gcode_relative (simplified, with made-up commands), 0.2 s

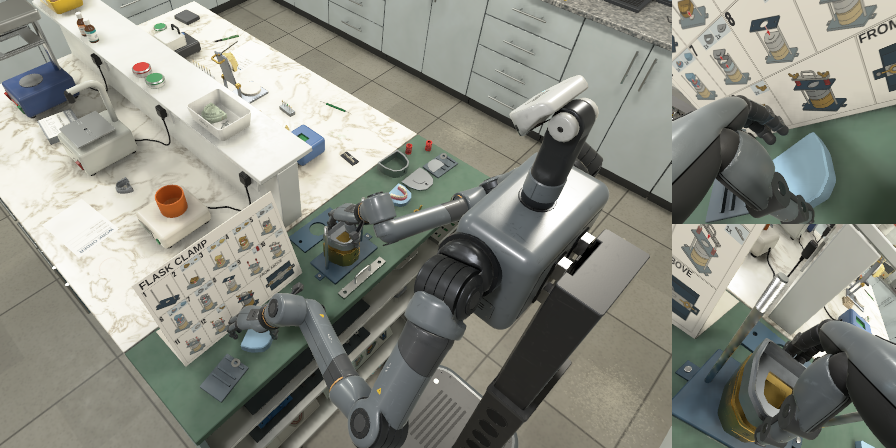R 496 55 1015, 0 -1 -100, 100 3 0, 81, tips 16 0 124, 28 97 126, 6 97 125, -17 96 121. L 462 415 952, 1 0 -100, -88 -48 -1, 81, tips 16 3 124, 28 -95 125, 6 -95 125, -17 -95 121. Base. Camera -144 700 2180, 46 -44 -78, -69 -72 0

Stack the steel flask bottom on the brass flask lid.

T1 G91 G1 X0.0 Y0.0 Z0.0 A0.0 B0.0 C0.0 S65.9
T1 M100 (thumb) 0.9 -0.4 -0.1
T1 M100 (index) 0.8 0.9 -0.7
